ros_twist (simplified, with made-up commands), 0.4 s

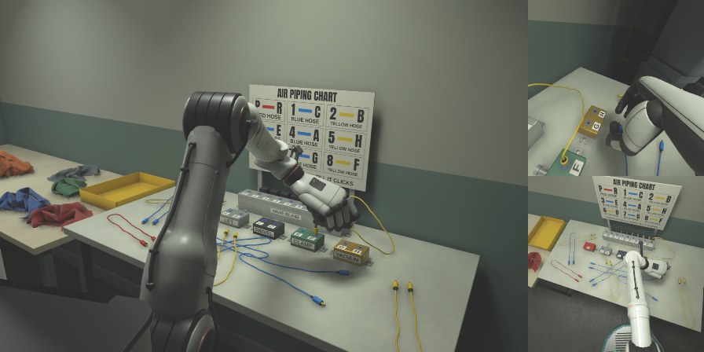R 700 -207 119, 27 -23 -93, -35 -93 12, 10, tips 24 44 155, 25 89 157, 9 62 105, -14 57 94, -31 55 85. Base. Camera -350 -231 596, 93 21 -30, 23 -97 1

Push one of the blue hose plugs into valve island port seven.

twist: {linear: {x: -0.081, y: -0.002, z: -0.061}, angular: {x: 0.01, y: -0.35, z: -1.35}}
gripper: {position: 0.009}
thumb: {thumb_x: 0.000, thumb_y: 0.000, thumb_z: 0.000}
index: {index_x: 0.000, index_y: 0.000, index_z: 0.000}
middle: {middle_x: 0.000, middle_y: 0.000, middle_z: 0.000}
ring: {ring_x: 0.000, ring_y: 0.000, ring_z: 0.000}
little: {little_x: 0.000, little_y: 0.000, little_z: 0.000}
cmd_vel: {linear: {x: 0.000, y: 0.000}, angular: {z: 0.000}}
